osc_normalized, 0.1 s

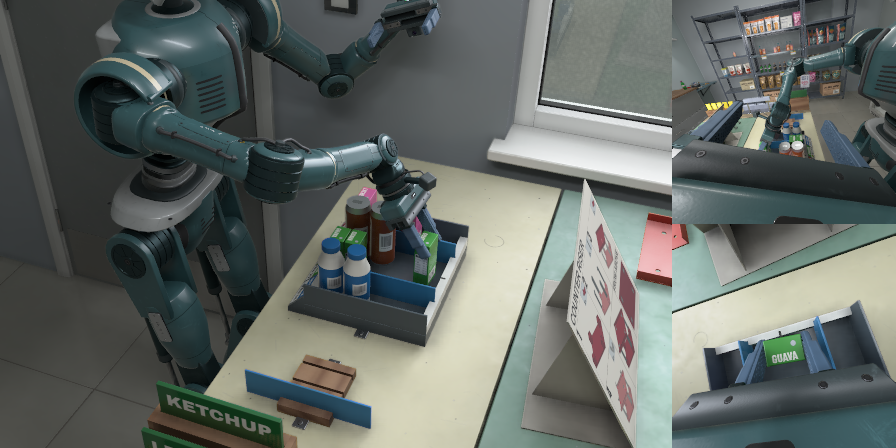R 548 -10 133, 54 -5 -84, -8 -100 0, 46. L 389 249 433, 6 -100 -7, -93 -3 -36, 110. Base. Camera 881 -1291 1152, -31 74 -59, 93 37 -1

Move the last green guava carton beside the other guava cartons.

[-0.092, -0.026, 0.057, 0.000, 0.000, 0.019, 0.17, 0.000, 0.000, 0.000, 0.000, 0.000, 0.000, -1.00, 0.000, 0.000, 0.000]
